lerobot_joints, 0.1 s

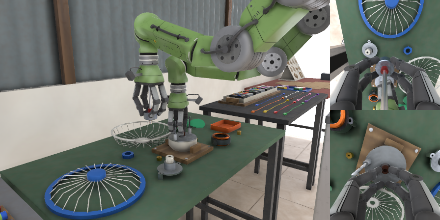R joints -31 -6 33 68 141 117 58, 425 12 841, 0 0 -100, -40 91 0, 13, tips 19 -14 146, 18 15 146, -18 9 144, -18 -9 144. L joints -4 -36 70 74 128 138 -49, 409 176 950, 0 0 -100, 100 -1 0, 21, tips 19 18 146, 18 -20 146, -18 -20 146, -18 19 146. Torso joints 812. Base. Camera -148 732 1143, 65 -73 -23, -75 -66 -1
{"right_j1.pos": -31.3, "right_j2.pos": -5.5, "right_j3.pos": 33.5, "right_j4.pos": 67.7, "right_j5.pos": 140.6, "right_j6.pos": 117.4, "right_j7.pos": 58.0, "right_grip.pos": 10, "right_thumb_x.pos": 18.5, "right_thumb_y.pos": -13.5, "right_thumb_z.pos": 146.2, "right_index_x.pos": 18.4, "right_index_y.pos": 15.4, "right_index_z.pos": 146.3, "right_middle_x.pos": -18.4, "right_middle_y.pos": 8.6, "right_middle_z.pos": 144.5, "right_ring_x.pos": -18.4, "right_ring_y.pos": -8.9, "right_ring_z.pos": 144.4, "left_j1.pos": -3.8, "left_j2.pos": -35.6, "left_j3.pos": 69.6, "left_j4.pos": 74.0, "left_j5.pos": 127.6, "left_j6.pos": 137.9, "left_j7.pos": -49.1, "left_grip.pos": 17, "left_thumb_x.pos": 19.2, "left_thumb_y.pos": 17.9, "left_thumb_z.pos": 145.8, "left_index_x.pos": 18.4, "left_index_y.pos": -19.5, "left_index_z.pos": 145.7, "left_middle_x.pos": -18.4, "left_middle_y.pos": -19.9, "left_middle_z.pos": 145.7, "left_ring_x.pos": -18.4, "left_ring_y.pos": 18.9, "left_ring_z.pos": 145.7, "t1.pos": 811.7, "forward.pos": 0.0, "left.pos": 0.0, "turn_left.pos": 0.0}

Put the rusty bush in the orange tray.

{"right_j1.pos": -31.3, "right_j2.pos": -5.7, "right_j3.pos": 33.9, "right_j4.pos": 67.9, "right_j5.pos": 140.3, "right_j6.pos": 117.9, "right_j7.pos": 57.7, "right_grip.pos": 0, "right_thumb_x.pos": 18.5, "right_thumb_y.pos": -9.5, "right_thumb_z.pos": 144.6, "right_index_x.pos": 18.4, "right_index_y.pos": 9.1, "right_index_z.pos": 144.0, "right_middle_x.pos": -18.4, "right_middle_y.pos": 7.6, "right_middle_z.pos": 144.5, "right_ring_x.pos": -18.4, "right_ring_y.pos": -8.2, "right_ring_z.pos": 144.4, "left_j1.pos": -3.8, "left_j2.pos": -35.7, "left_j3.pos": 69.7, "left_j4.pos": 74.0, "left_j5.pos": 127.6, "left_j6.pos": 138.1, "left_j7.pos": -49.2, "left_grip.pos": 5, "left_thumb_x.pos": 17.5, "left_thumb_y.pos": -1.5, "left_thumb_z.pos": 137.6, "left_index_x.pos": 22.4, "left_index_y.pos": 11.4, "left_index_z.pos": 130.8, "left_middle_x.pos": -14.4, "left_middle_y.pos": 11.0, "left_middle_z.pos": 130.8, "left_ring_x.pos": -14.4, "left_ring_y.pos": -11.1, "left_ring_z.pos": 131.7, "t1.pos": 811.9, "forward.pos": 0.2, "left.pos": -0.1, "turn_left.pos": 0.0}
